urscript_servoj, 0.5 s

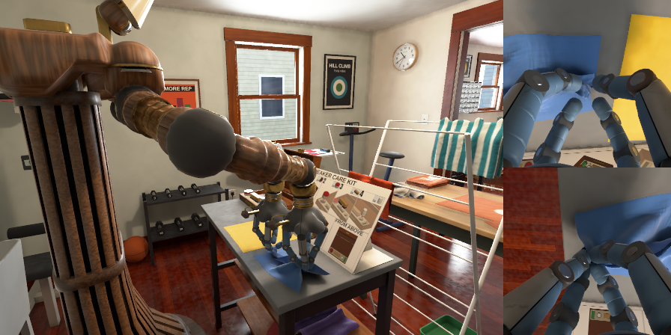R joints 90 84 -113 119 69 -76 -8, 473 -536 74, 0 -9 -100, 75 66 -6, 2, tips 0 -6 182, 17 1 177, 2 16 179, -9 4 183. L joints -22 68 -88 70 68 -89 44, 477 -342 47, 1 9 -100, -67 74 6, 27, tips 0 23 179, 23 0 179, 0 -23 178, -23 0 180. Torso joints 416. Base. Camera -6 -1088 539, 47 86 -22, 87 -49 -3
servoj([1.5693, 1.4688, -1.9735, 2.0698, 1.2006, -1.3215, -0.1415]) # right
rq_move(252) # right
set_thumb([0.000, -0.006, 0.182]) # right
set_index([0.017, 0.001, 0.177]) # right
set_middle([0.002, 0.016, 0.179]) # right
set_ring([-0.009, 0.004, 0.183]) # right
servoj([-0.3813, 1.1900, -1.5409, 1.2235, 1.1926, -1.5555, 0.7763]) # left
rq_move(220) # left
set_thumb([0.000, 0.023, 0.179]) # left
set_index([0.023, 0.000, 0.179]) # left
set_middle([0.000, -0.023, 0.178]) # left
set_ring([-0.023, 0.000, 0.180]) # left
set_torso([0.416])
set_base([0.000, 0.000, 0.0000])

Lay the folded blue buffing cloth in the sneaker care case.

rq_move(255) # right
set_thumb([0.000, 0.011, 0.172]) # right
set_index([0.004, 0.000, 0.170]) # right
set_middle([0.000, -0.001, 0.169]) # right
set_ring([0.016, 0.000, 0.170]) # right
servoj([-0.3713, 1.2000, -1.5279, 1.2461, 1.1974, -1.5743, 0.7819]) # left
rq_move(218) # left
set_thumb([0.000, 0.024, 0.179]) # left
set_index([0.024, 0.000, 0.179]) # left
set_middle([0.000, -0.024, 0.179]) # left
set_ring([-0.023, 0.000, 0.179]) # left
set_base([0.000, 0.000, 0.0001])
